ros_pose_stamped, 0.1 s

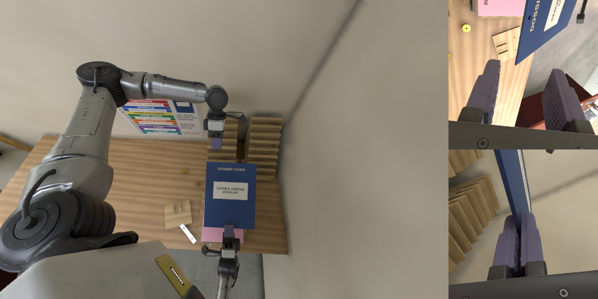R 230 35 229, 69 57 45, -35 -29 89, 2. L 414 267 436, -40 -33 -85, -66 -54 52, 44. Base. Head 42 62. Camera 208 43 946, 35 31 -88, 67 -74 0
right_pose: {position: {x: 0.2300, y: 0.0346, z: 0.2293}, orientation: {x: 0.222, y: 0.472, z: 0.771, w: 0.364}}
right_gripper: {position: 0.0025}
left_pose: {position: {x: 0.4135, y: 0.2665, z: 0.4362}, orientation: {x: 0.869, y: -0.413, z: -0.116, w: 0.247}}
left_gripper: {position: 0.0437}
base: {forward: 0.0000, left: 0.0000, turn_left: 0.000}
head: {pan: 0.732, tilt: 1.081}

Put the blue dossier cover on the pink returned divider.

right_pose: {position: {x: 0.2020, y: 0.0243, z: 0.1831}, orientation: {x: 0.251, y: 0.531, z: 0.732, w: 0.345}}
right_gripper: {position: 0.0005}
left_pose: {position: {x: 0.3961, y: 0.2872, z: 0.3958}, orientation: {x: 0.882, y: -0.418, z: -0.094, w: 0.196}}
base: {forward: -0.0001, left: -0.0001, turn_left: 0.000}
